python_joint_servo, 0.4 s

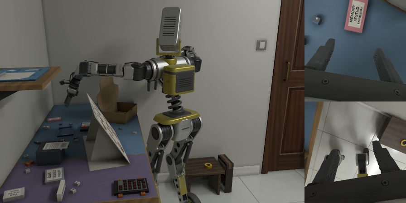R joints 101 36 -106 120 86 -75 74, 386 -101 147, 14 3 -99, 17 -99 0, 60. L joints 101 61 -121 75 74 -72 96, 502 530 110, 9 43 -90, 97 -23 -1, 70. Torso joints 416. Base. Camera -1379 1051 685, 80 -52 -29, -55 -84 -1
right.servo_j([1.770, 0.629, -1.847, 2.087, 1.497, -1.312, 1.294])
right.gripper.move(0.060)
left.servo_j([1.755, 1.056, -2.109, 1.301, 1.292, -1.255, 1.679])
left.gripper.move(0.070)
torso.move(0.416)
base.move(0.000, 0.000, 0.000)

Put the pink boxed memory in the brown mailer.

left.servo_j([1.689, 1.034, -2.081, 1.114, 1.335, -1.187, 1.540])
